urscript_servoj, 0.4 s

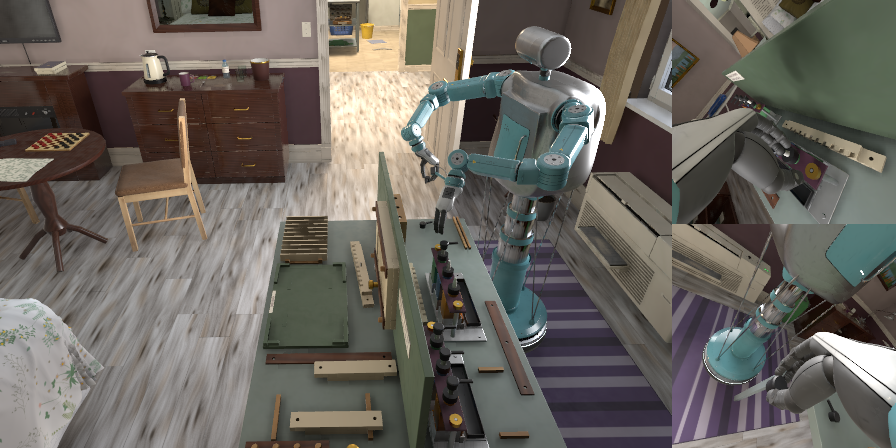R joints 73 46 -96 90 111 -72 -100, 369 -210 98, 4 -4 -100, -71 70 -5, 22, tips 15 27 124, 21 63 125, 4 64 126. L joints 74 48 -78 91 40 -92 96, 553 356 209, 1 1 -100, -59 -81 -1, 38, tips 15 -20 124, 21 -73 125, 4 -74 126. Torso joints 418. Base. Camera 1141 1562 1050, -16 -83 -54, -98 20 -2
servoj([1.2664, 0.8041, -1.6791, 1.5775, 1.9356, -1.2521, -1.7421]) # right
rq_move(198) # right
set_thumb([0.015, 0.027, 0.124]) # right
set_index([0.021, 0.063, 0.125]) # right
set_middle([0.004, 0.064, 0.126]) # right
servoj([1.2979, 0.8340, -1.3651, 1.5888, 0.7016, -1.6059, 1.6804]) # left
rq_move(154) # left
set_thumb([0.015, -0.020, 0.124]) # left
set_index([0.021, -0.073, 0.125]) # left
set_middle([0.004, -0.074, 0.126]) # left
set_torso([0.418])
set_base([0.000, 0.000, 0.0000])

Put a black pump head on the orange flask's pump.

servoj([1.2684, 0.8056, -1.6787, 1.5812, 1.9354, -1.2531, -1.7395]) # right
rq_move(237) # right
set_thumb([0.015, 0.032, 0.123]) # right
set_index([0.021, 0.061, 0.124]) # right
set_middle([0.004, 0.061, 0.125]) # right
servoj([1.2925, 0.8724, -1.4029, 1.7998, 0.7012, -1.4395, 1.4602]) # left
rq_move(150) # left
set_index([0.021, -0.074, 0.126]) # left
set_torso([0.417])
set_base([0.000, 0.000, 0.0001])
